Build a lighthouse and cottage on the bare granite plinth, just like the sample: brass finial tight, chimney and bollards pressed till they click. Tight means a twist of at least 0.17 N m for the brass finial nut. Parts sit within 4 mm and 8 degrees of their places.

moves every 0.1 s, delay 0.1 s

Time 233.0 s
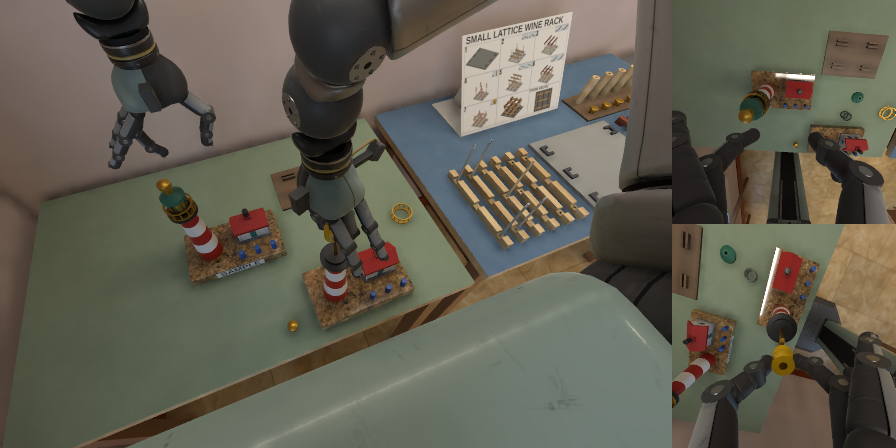C557 R498606314502600497570496428017t500480644i523587641m500516646r477578645e564505331 L437592350500600500594500535055t500537645i523398629m500464647r477397629e412499279 E479557

R500500499
hold
hold
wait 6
R503502501
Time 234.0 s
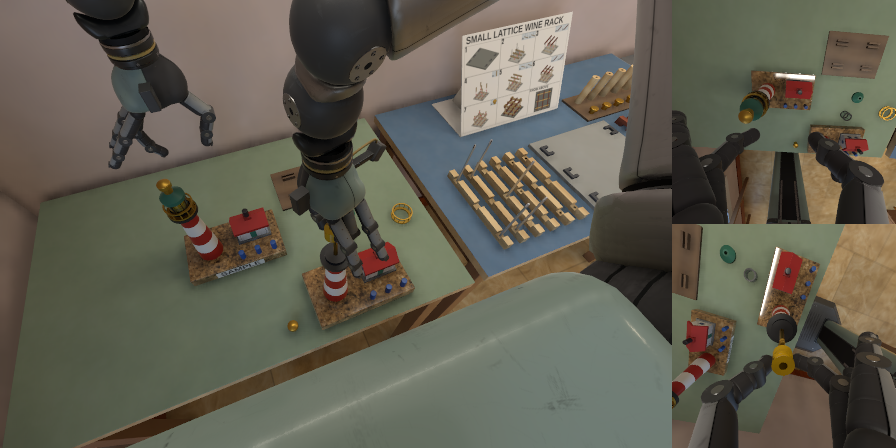C557 R498606314502600497569496428017t500480644i523587641m500516646r477578645e564505331 L437592350500600500594500535055t500537645i523398629m500464647r477397629e412499279 E479557

R506505503501500499500
R505508502
R501509500
R500506498
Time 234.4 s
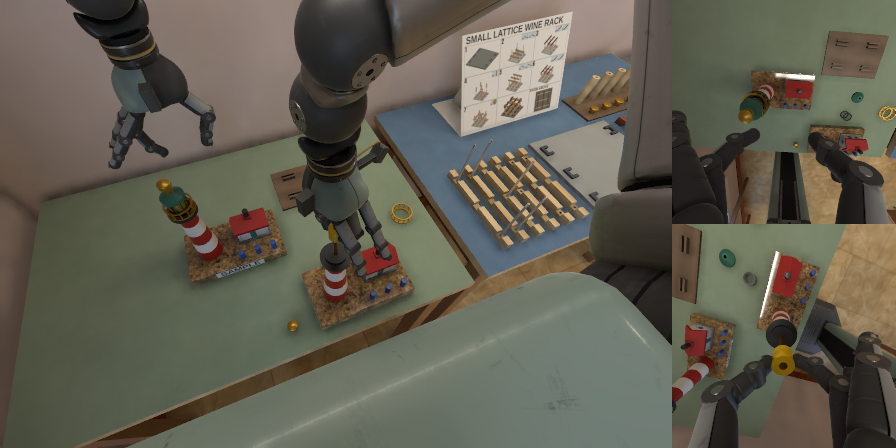C557 R500609315503600497569496428017t500480644i523587641m500516646r477578645e564507332 L437592350500600500594500535055t500537645i523398629m500464647r477397629e412499279 E479557

hold
hold
R500499499
R500500499
R500504499
